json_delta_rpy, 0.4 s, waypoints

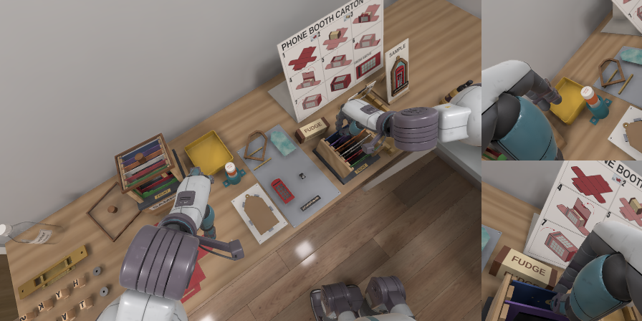R 696 51 102, 13 7 -99, 97 22 14, 0, tips 22 49 153, 25 67 155, 9 56 79. L 472 491 245, 0 0 -100, -100 0 0, 117, tips 22 11 153, 30 -126 155, 6 -127 154. Base. Camera 346 375 790, 39 4 -92, -13 -99 -10

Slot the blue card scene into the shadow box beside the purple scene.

{"right": {"position": {"x": 1.3, "y": 0.8, "z": -0.4}, "thumb": {"thumb_x": -0.1, "thumb_y": -1.6, "thumb_z": 0.3}, "index": {"index_x": 0.2, "index_y": 1.6, "index_z": 0.3}, "middle": {"middle_x": 0.0, "middle_y": 0.0, "middle_z": -0.1}}, "left": {"position": {"x": 22.5, "y": 94.1, "z": 18.1}, "rotation": {"roll": 0.0, "pitch": 0.0, "yaw": -0.5}, "grip": 0.72, "thumb": {"thumb_x": 0.2, "thumb_y": -16.7, "thumb_z": 0.5}, "index": {"index_x": 0.0, "index_y": 16.9, "index_z": 0.3}, "middle": {"middle_x": 0.1, "middle_y": 17.9, "middle_z": 0.0}}, "base": {"forward": -0.1, "left": -0.1, "turn_left": 0.0}}
